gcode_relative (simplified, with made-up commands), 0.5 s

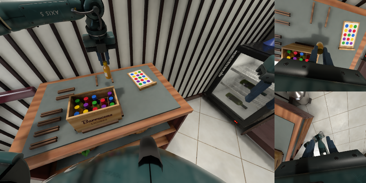R 335 -335 234, 0 0 -100, -43 -90 0, 40. L 528 194 227, 17 8 -98, 42 -91 0, 18. Base. Head 5 45. Camera 110 7 467, 70 6 -71, 9 -100 0

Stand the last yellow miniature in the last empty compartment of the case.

T2 G91 G1 X-80.2 Y6.7 Z-0.1 A0.0 B0.0 C0.0 S0.0
